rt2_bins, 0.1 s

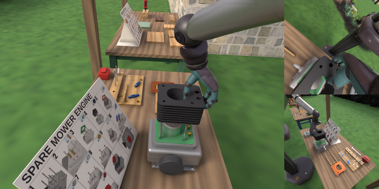R 422 -142 257, 26 0 -97, -96 -7 -26, 42, tips 15 22 124, 20 80 125, 4 79 125, -13 77 121, -28 74 109. Base. Camera 569 359 628, 4 -81 -59, -100 -6 3

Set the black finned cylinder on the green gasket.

0 128 128 119 128 128 128 182 128 128 128 128 128 128 128 128 128 128 128 128 128 128 128 128 128 128
